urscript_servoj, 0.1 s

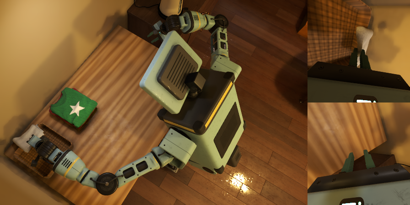R joints 120 66 -69 120 80 -77 -29, 542 -282 147, 49 20 -85, 87 -18 46, 30. L joints 120 67 -82 67 85 -50 92, 688 587 101, 69 3 -73, 72 3 69, 9. Torso joints 288. Base. Camera 123 558 1412, 13 -36 -92, -83 -55 10
servoj([2.0940, 1.1598, -1.2127, 2.0925, 1.4005, -1.3514, -0.5042]) # right
rq_move(185) # right
servoj([2.0994, 1.1756, -1.4250, 1.1696, 1.4847, -0.8723, 1.6132]) # left
rq_move(234) # left
set_torso([0.288])
set_base([0.000, 0.000, 0.0000])

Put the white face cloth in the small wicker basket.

servoj([2.1005, 1.1881, -1.4283, 1.1859, 1.4916, -0.9325, 1.6052]) # left
rq_move(241) # left
